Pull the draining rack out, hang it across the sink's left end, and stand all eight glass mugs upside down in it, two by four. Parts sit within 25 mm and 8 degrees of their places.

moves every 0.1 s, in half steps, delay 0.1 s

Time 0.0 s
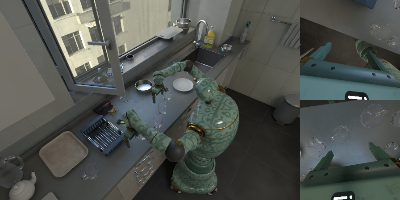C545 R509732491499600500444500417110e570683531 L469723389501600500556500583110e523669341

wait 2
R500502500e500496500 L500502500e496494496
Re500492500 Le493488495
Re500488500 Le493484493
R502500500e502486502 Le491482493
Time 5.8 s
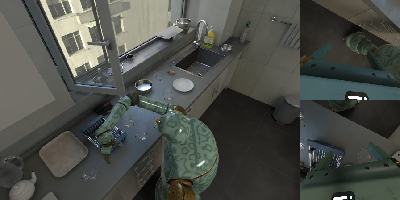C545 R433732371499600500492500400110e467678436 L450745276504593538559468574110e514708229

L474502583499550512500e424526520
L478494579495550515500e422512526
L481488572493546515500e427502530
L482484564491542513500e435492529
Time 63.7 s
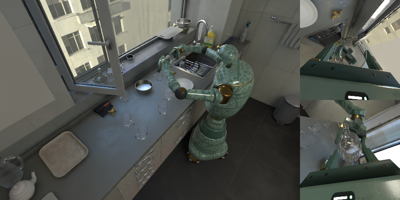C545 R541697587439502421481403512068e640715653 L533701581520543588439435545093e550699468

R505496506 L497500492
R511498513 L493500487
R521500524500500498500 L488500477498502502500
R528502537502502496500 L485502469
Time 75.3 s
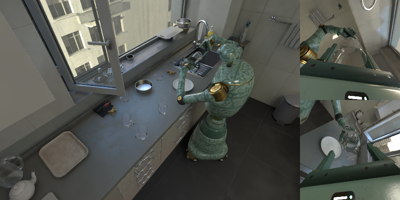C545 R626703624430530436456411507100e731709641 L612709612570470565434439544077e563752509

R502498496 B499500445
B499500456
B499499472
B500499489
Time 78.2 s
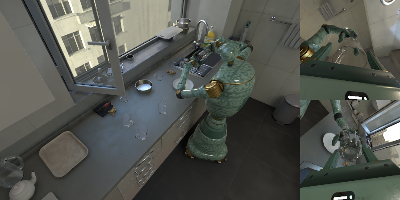C545 R631705621422530445457410511069e743707635 L626709618578470555440439552110e563753523

R520490514500502500500 L478508484500500502500
R520492522498506496500 L466512481499500508500
R513500529495512490500 L452518485494498517500
R502510536494520482500 L441524490489496527500
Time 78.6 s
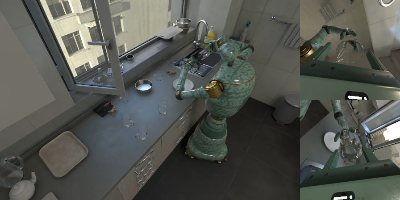C545 R635704625421532448455412514069e745708633 L620712614579474556443437553110e557751518

R486520542491530475500 L431530495484494540500
R474528543489536469500 L426534501481494548500
R470532543489538469500 L422534504479494550500
R472534545491538467500 L420534504479492552500
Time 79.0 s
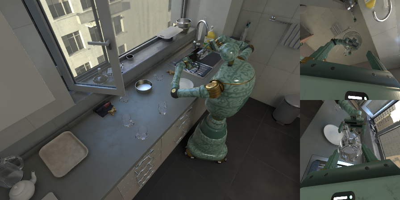C545 R631710634419546464443424532069e742706636 L605719614580507560461429559110e545733513

R472534545491538467500 L420532502479492552500
R472532543489540467500 L418532502477492553500
R474534543489540467500 L416532502477492553500
R474534543491540467500 L418530500479492552500
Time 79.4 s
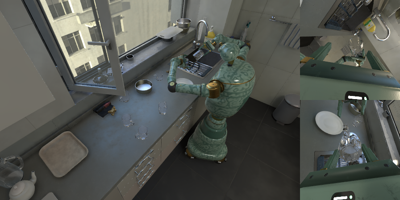C545 R625718644425564483439444556069e733703642 L586727615565547560487430570110e541715512

R474532543491540467500e445476528 L418530500479492552500e500462504
R476532541489540467500 L416528500479494552500e508436519
R476532541491540467500 L414528501477494553500
R478532540491538467500 L413524499477492555500
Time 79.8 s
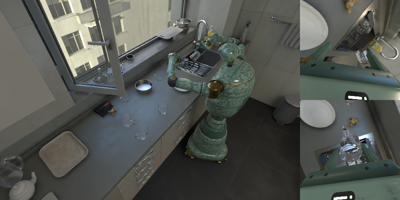C545 R619726654442581498447465577069e720697648 L567734616537577553509441580110e542701516

R478532538489538467500 L413528499479492554500
R478530538489538467500 L413526499479492552500
R478530538491540467500 L413524499479492552500
R478530536491540467500 L413522499479492552500
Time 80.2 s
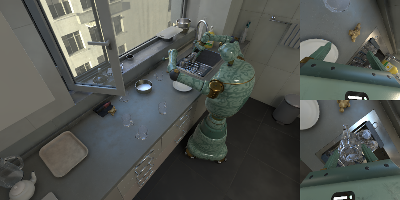C545 R614734663465594504466484593069e702692651 L547740616499592539524462589110e547694522

R480530536491538467500 L415522498479492552500
R479530534491536467500 L417522498479494552500
R483532528493530473500 L425524497481494548500
R486534520496524480500 L439526498484494540500
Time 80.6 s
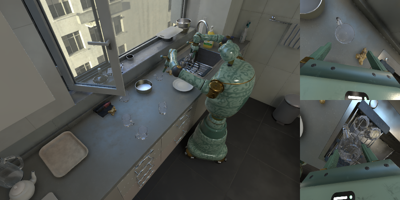C545 R609741671491600502492497600069e682690650 L528745615461589524530488595110e552693530

R493532513497516488500 L462528500489496527500
R497526506497508494500 L482528500493500515500
R500516500 L494522499499500506500
R502504498 L500512500500500502500
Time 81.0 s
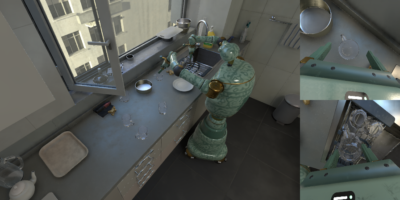C545 R608749674500600500503500600069e676692649 L519750615445582516528500596110e554697534

R502498498
hold
L502500498
hold
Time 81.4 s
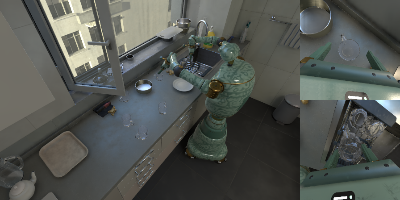C545 R608749674500600500502500600069e676692650 L519751616445582516528500596110e554697534

hold
R500500498 L502502500
R500502498 L502508500
R500512498 L502520502500502500500
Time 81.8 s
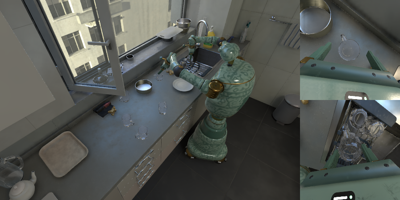C545 R608750674500600500502500600069e676693650 L519752616445582516528500596110e554698534

R498522500 L498528502
R500534500 L494532503
R500542498 L490536503500500502488
R502548498 L490536503
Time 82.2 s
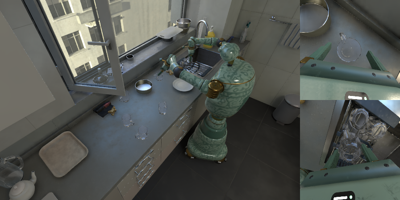C545 R607756674500600500502500600069e676697650 L518759616445582517529500596110e555703536

R502548498 L488534501
R500546498498502500500 L490528501
R498542498 L492524501
R496534498500502500500 L494516503
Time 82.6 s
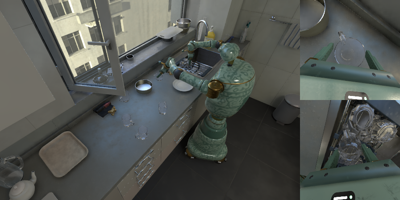C545 R607769674500600499503501600069e675703651 L516767617445582517529500596098e556707537

R494528499502504500500 L498510500
R492522499502504500500 L500504498
R492520499500504500500 L500502498500500500460
R494514501500504500500 L500500498500500500460
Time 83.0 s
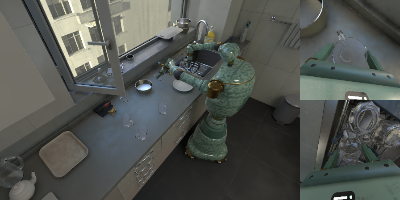C545 R605774674500600500506500600069e672706650 L515769617445582517529500596098e557709538

R496512498 L500500500500500500460
R498506498500502500500 L502498500500500500490
R500504498 L502498500500500500490
L500498500500502500490
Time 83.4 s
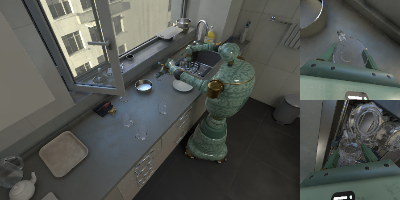C545 R605777674500600499508501600069e671707650 L515769617445582517529500596078e557709538

hold
hold
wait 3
R500498500
hold
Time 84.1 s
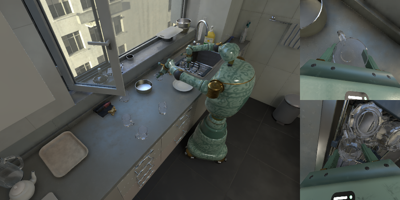C545 R604777674500600499508501600069e671707650 L515769617445582517530500595078e557709538

hold
hold
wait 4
R500496498500500500510
R500498498500500500508
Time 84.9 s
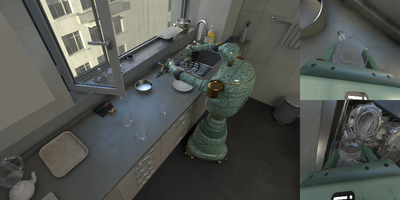C545 R604777674500600499508501600079e671707650 L515769617445582517530500595078e557709538

hold
R502498500 L502492498
R504492500 L502482498
R504478500 L502462500
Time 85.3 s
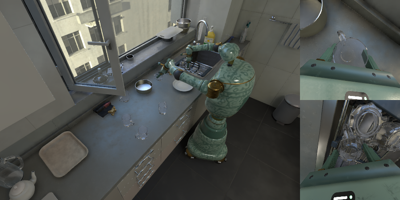C545 R604776674500600499508501600077e671707650 L515768617445582517530500595078e556708537

R502462498500500500523 L502444500
R502450496498500502500 L506432497502498498500
R503442494496498504500 L510426499503498494500
R507440485493496509500 L524440502505496485500
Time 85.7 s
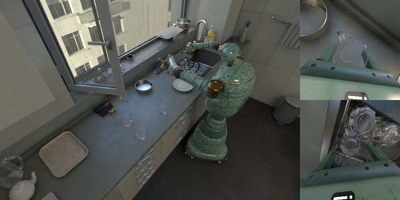C545 R605766674499600498507502600100e673702650 L516754617447583518529498596078e555701536

R512444475487494513500 L541460504505492473500
R515448468482492520500 L555480507508490463500
R516448464478492524500 L569496507513488454500
R518448460476492524500 L575504508515486450500
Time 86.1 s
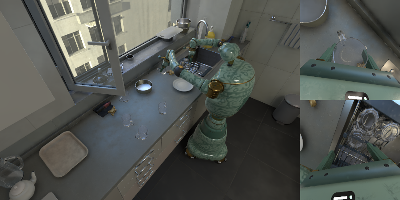C545 R608754668485598486501515599100e685699652 L528749619470593520520485597078e555699535

R518448458476490524500 L577506508515486446500
R518448458477490526500 L577506510515486446500e489514493
R518448458477490526500 L578504512515486446500e489514489
R520448460476490524500 L579502510513486446500
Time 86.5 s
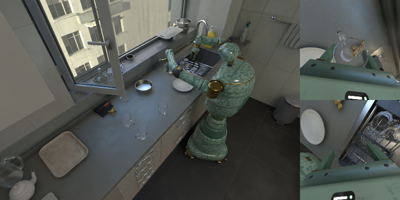C545 R612743659468589468489530595100e697700652 L544750621506595529500471596078e553702533

R520446460476490524500 L577500510515486446500
R520448458476490524500 L577502510515486446500
R518450458476492524500 L575500510515486446500
R512460461480492522500 L575498510515486446500
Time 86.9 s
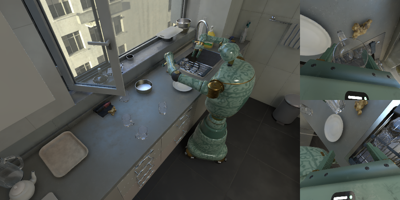C545 R616731650456575451475543587100e707702651 L561750624539583541477466591078e550709529

R504476463484492518500 L575496510515486446500
R497490468489496511500 L573496511513486446500
R494504477494498505500 L573494511513486446500
R494506484 L571494511515486446500
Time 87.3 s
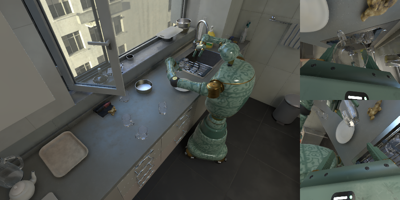C545 R615729643451566443468547582100e710705651 L577749626562557554454471584078e548722524

R497504492498500502500 L571494511515486446500
L569492511515486446500
R500500498500500500500 L567492509515486446500
L567492509515486448500
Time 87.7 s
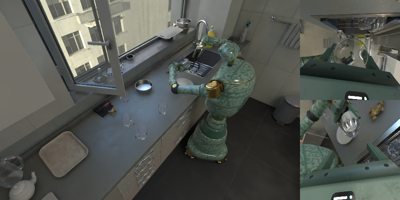C545 R615729642451565442467547582100e710705651 L592748629572523566436486575078e552739520

L565490511515488448500
R502498500 L558488512512490457500
L545486512509492469500
L531486509506494481500e537536506
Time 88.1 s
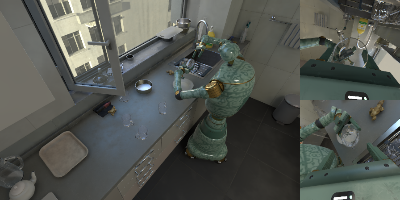C545 R615729642451565442467547582100e710705651 L604745632568493573427502569078e562755520

L519488508503498490500
L511492505
hold
hold
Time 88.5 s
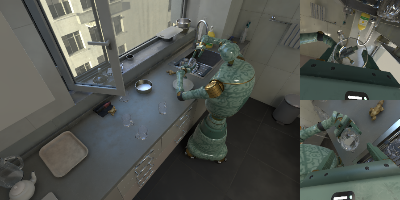C545 R615729642451565443467547582100e710705651 L607744633567490573427505568078e565757521

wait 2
R494500497500500500487
R483502494500498502500
R475508488502498502500
R472512483502498500500
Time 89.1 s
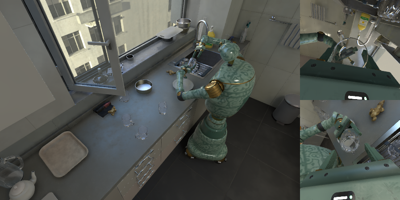C545 R612730641451565442466547582087e707705652 L607744633567490573427504568078e565757521

R476516480
R482518480
R488514485500500502500
R493508491500500502460
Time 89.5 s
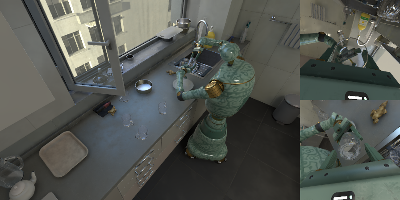C545 R607734637452566442466547582087e704707652 L607744633567490573427504568078e565757521

R497504494500500500460
R500500498500500500460
R500500500500500500490
R500500500500500500490 L502496498502500500514
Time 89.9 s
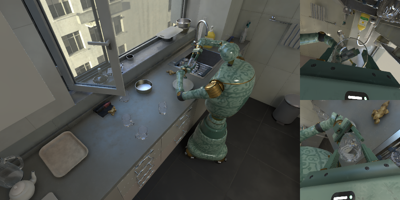C545 R607734637451565442465547581069e704707652 L607744633567490574427505568078e565757521

R500500500502500500490
hold
R502496498 L502500498
L502500498500500500518
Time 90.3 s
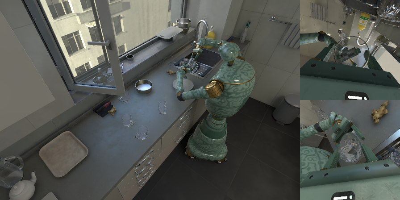C545 R606735637452566442465546582069e703707652 L607744633567489573427504568092e565757521

R504492502 L497504494
R509486507 L493508489
R514480517498502500500 L486516479
R516478522498506498500 L477520468496500504500
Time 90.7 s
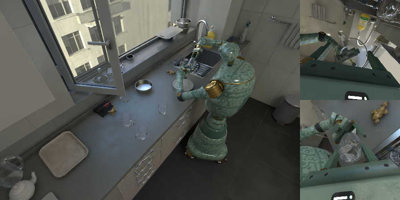C545 R608733638452566442466546582069e705706652 L606745631567489573427504568110e565758518

R517480528499512494500 L467518451493502509500
R513484533501520490500 L459514436487502513500
R509496533498528484500 L454508420482504520500
R505504534498532482500 L447500411480504524500
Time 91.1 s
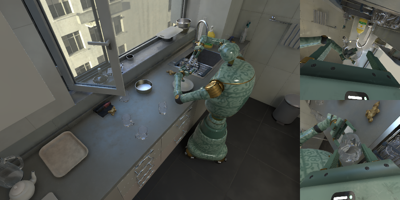C545 R611730645449569448479548585069e707704652 L598749620568501573427504568110e553753505

R503508534500534480500 L444498407478504524500
R503508534500536480500e502484500 L444498405476504524500
R503508534498536480500 L444498403477504526500
R506508536498536480500 L444496403477506526500
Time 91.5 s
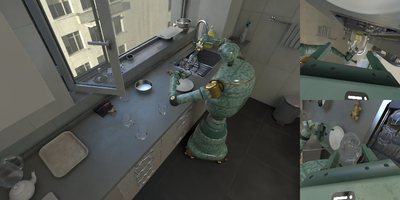C545 R612732653448576461510550586069e708702651 L586750599567526570428501569110e541738487

R506508536500536480500 L444494405477506526500
R505508534500536480500 L444496403477504526500
R507508533500536480500 L444496401477504526500
R507506533500536480500 L444496401477506526500
